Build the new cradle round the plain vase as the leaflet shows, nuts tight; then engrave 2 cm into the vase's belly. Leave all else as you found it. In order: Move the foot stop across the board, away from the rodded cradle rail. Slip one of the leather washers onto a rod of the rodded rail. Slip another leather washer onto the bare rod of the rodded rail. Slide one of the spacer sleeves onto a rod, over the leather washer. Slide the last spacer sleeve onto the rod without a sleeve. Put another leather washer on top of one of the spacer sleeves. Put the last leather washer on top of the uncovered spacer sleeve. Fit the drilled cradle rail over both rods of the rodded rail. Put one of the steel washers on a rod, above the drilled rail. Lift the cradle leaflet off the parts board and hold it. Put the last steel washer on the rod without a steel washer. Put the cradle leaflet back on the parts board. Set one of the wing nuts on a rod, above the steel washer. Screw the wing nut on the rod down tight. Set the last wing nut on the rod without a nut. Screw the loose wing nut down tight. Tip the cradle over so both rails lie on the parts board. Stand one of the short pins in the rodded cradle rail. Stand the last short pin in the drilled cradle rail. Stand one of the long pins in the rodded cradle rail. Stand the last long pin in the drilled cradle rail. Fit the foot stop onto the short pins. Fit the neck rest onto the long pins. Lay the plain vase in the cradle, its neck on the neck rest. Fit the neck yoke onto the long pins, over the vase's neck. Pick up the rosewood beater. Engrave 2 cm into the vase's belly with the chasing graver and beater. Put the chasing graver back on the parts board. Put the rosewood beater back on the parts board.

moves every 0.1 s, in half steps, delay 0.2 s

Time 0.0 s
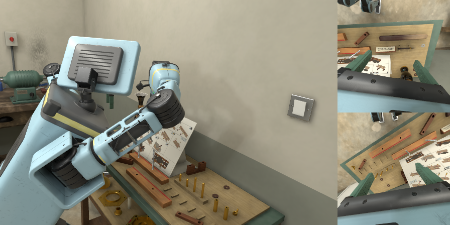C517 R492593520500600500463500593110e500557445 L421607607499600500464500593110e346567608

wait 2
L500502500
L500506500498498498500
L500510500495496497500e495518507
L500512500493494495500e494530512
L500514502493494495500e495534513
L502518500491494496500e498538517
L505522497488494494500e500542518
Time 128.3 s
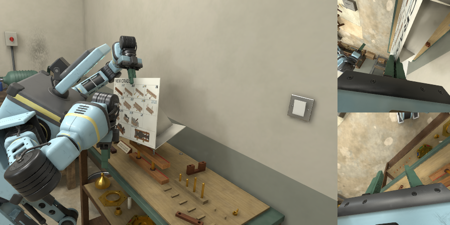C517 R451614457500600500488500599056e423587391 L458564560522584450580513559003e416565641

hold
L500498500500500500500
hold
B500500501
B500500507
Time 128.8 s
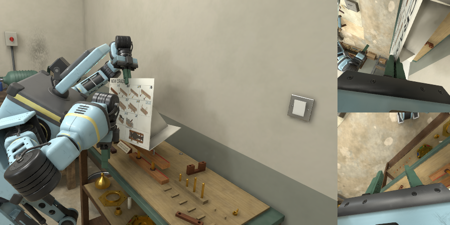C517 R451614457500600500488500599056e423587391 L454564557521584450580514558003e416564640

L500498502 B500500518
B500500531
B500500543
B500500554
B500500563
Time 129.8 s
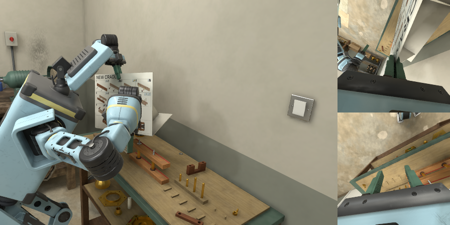C517 R467614495500600500455500589056e463587423 L436564589537584461555514582003e371564655

B500500568
B500500561
B500500552
B500500541
B500500529
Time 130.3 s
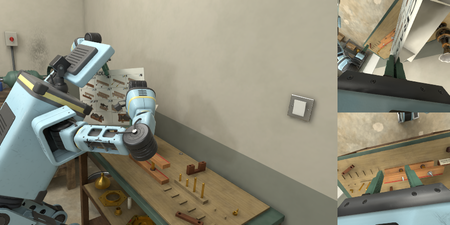C517 R470614521500600500436500577056e481587447 L418564606545584470535514592003e343564655

B500500516
hold
hold
hold
hold
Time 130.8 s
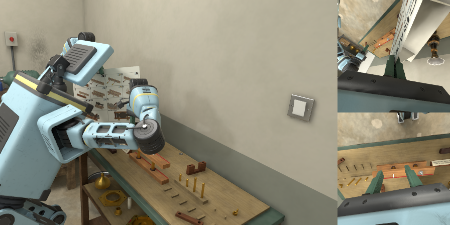C517 R470614530500600500430500572056e488587460 L411564611547584473528514595003e330564654

L500498500
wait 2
R516512518501500499484
R533524541503502497500
R549536559503504497500
R560542570504504496500
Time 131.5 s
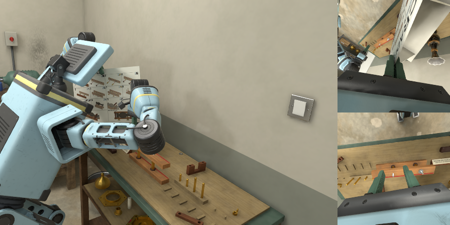C517 R472616532501600501430500572041e488588461 L412563610547584473529514595003e330564654

R566546575504504493500
R566546578504504493500e513512552
R565546577506504494500e511508555
R565546577506504494500e508510558
R565546577506504494500
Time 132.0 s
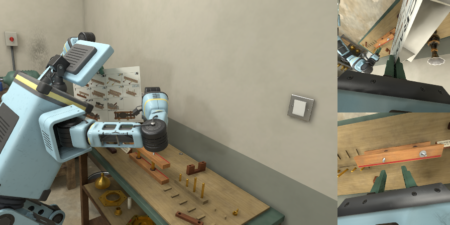C517 R488627552505600503433500574040e492591473 L412563611547584473528514595003e330564654

R566546578506504494500
R566546578506504494500
R566544578506504491500
R566546578506504491500e495512568
R566546578506504494500
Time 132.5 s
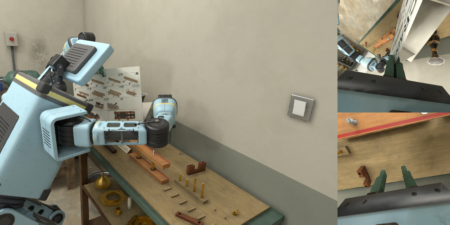C517 R506640573509599507436500577040e494596490 L412564611547584473528514595003e330563654

R566544578506504494500
R565544577506504494500
R560542570506502494500
R556542566504502493500
R542542549504502493500
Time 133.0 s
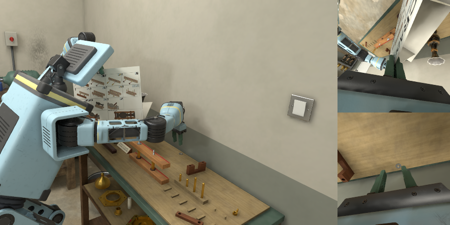C517 R523652593513599510439500579040e491601512 L412563611547584473528514595003e330564654

R522542527
R510530510
hold
hold
hold
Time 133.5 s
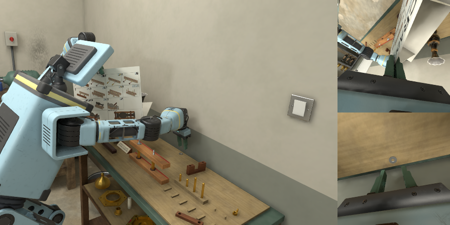C517 R530663602516598512440500580040e484606527 L412563611547584473529514595003e330564654

R500516500500502500500
R499532501
R499536501
R499530501
R499526501e497506503
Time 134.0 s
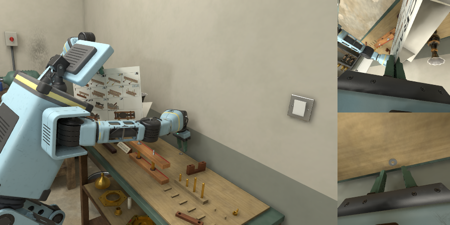C517 R530668602517598512440500580040e484609528 L412563611547584473528514595003e330564654

R500522500
hold
R500504500
hold
hold
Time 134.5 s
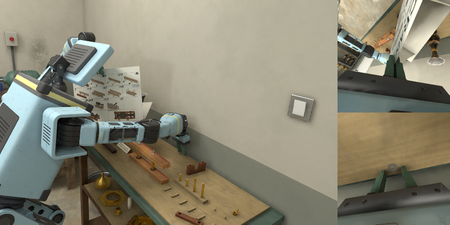C517 R530672602517598512440500580040e483610528 L412563611547584473528514595003e330564654

hold
R500502500
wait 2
R500502500500500500497
hold
R500502500500500500497
R500502500500500500497
hold
R500502500500500500497
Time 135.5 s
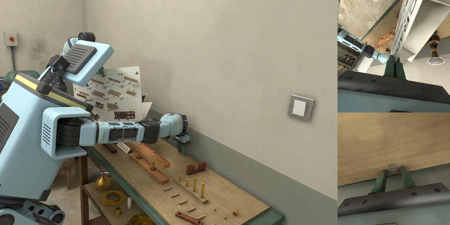C517 R530672602517598512440500580035e483610528 L412563611547584473529514595003e330564654

hold
R500502500500500500497
hold
R500502500500500500497
hold
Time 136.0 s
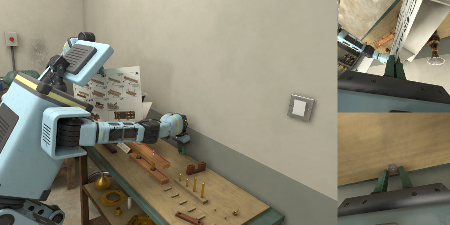C517 R530672602517598512440500580029e483610528 L412563611547584473528514595003e330564654

R500502500500500500497
hold
R500502500500500500497
hold
R500502500500500500497
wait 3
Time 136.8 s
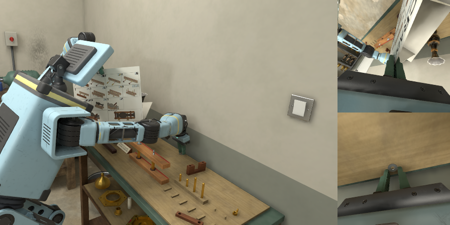C517 R530672603517598512440500580022e483610528 L412563611547584473528514595003e330564654

hold
R496480493
R491460483
R478448465500502500497
R464450445
R457450433
R454450427e526472405
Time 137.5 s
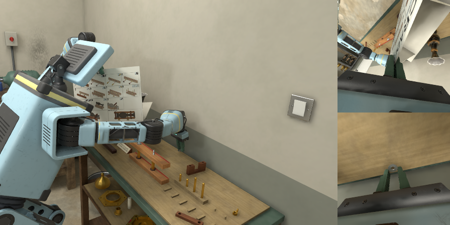C517 R526664597517598512441500581022e487607521 L412563611547584473529514595003e330564654

R452450426e518472409
R451452424e513476415
R449452426e507482421
R451450427500502503500e502480424
R454448427
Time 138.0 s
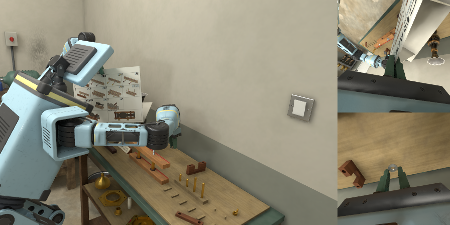C517 R514651577518598512441500581022e494601496 L412564611547584473528514595003e330564654

R452450426
R451452427
R451450427
R454450427
R454454430
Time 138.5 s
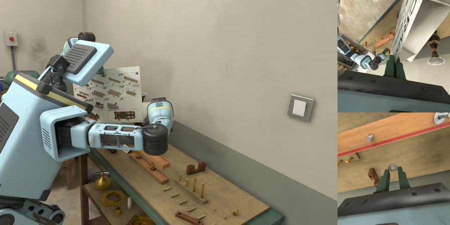C517 R501637558517598513442500581022e493596476 L412564611547584473529514595003e330564654

R464474445e487490454
R478496465e491496469
R490506485e497500486
Re500500497
R499500499
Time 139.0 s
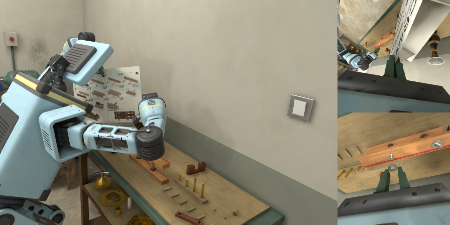C517 R492630543517598513442500581022e489594462 L412564611547584473528514595003e330564654

hold
hold
R500514500
R500530500499502499500
R500536500500502497500
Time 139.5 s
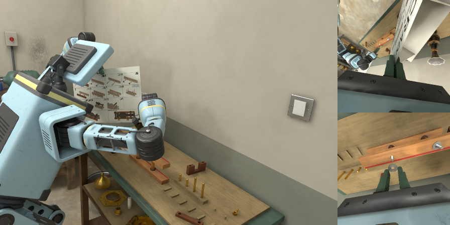C517 R492631543517598512442500581022e489594461 L412563611547584473529514595003e330564654

R500532500
R499528499
R499520499
R500520500
R500524500
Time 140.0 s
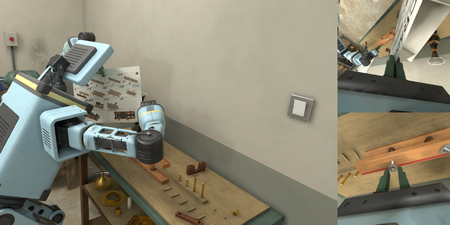C517 R492639543518598512442501582022e489597460 L412563611547584473528514595003e330564654

R500524500
R500520500
R500512500
hold
hold
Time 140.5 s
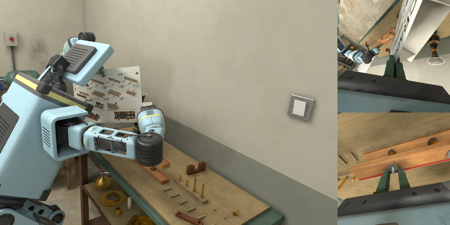C517 R492645543518598512442501582022e489599459 L412563611547584473528514595003e330564654

R500500500500500500513
hold
hold
hold
hold
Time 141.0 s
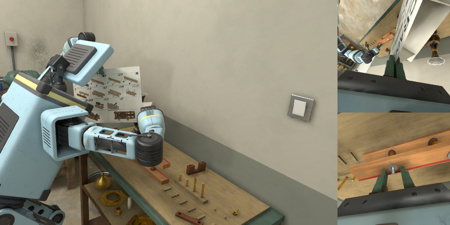C517 R492645543518598512442501582035e489599459 L412563611547584473529514595003e330564654

hold
R499478499
R493454496499498501500
R479436488496494504500e500472500
R460428478492492509500
R447428468490490513500
R437432464489488514500
